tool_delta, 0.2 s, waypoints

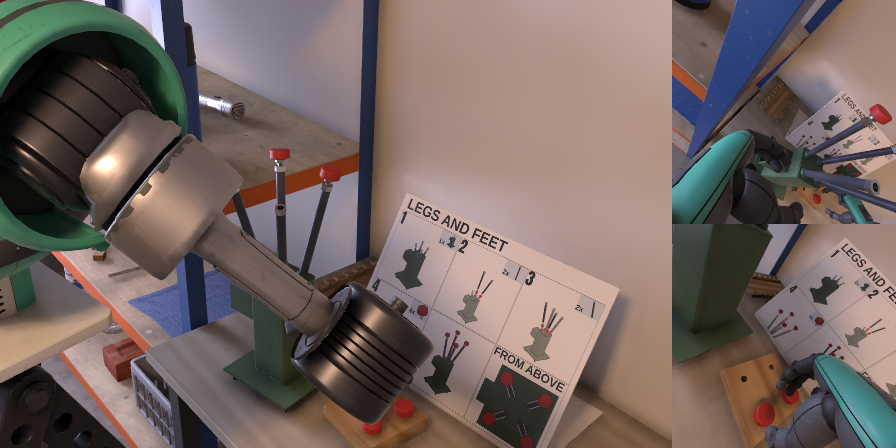R 66 805 919, 0 100 0, 35 0 93, 43, tips 15 18 125, 24 76 126, 6 76 126, -10 40 66, -21 39 60. L -225 597 1104, 79 33 -52, -30 -54 -79, 44, tips 14 -17 124, 24 -76 125, 6 -76 125, -10 -40 66, -22 -39 59. Base. Camera 897, 1 48 88, 100 -1 0

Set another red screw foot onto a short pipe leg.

R500500509500500500499t500500500r500500500l499500499 L500500500500500500499t500500500r500500500l500500500 B500500500
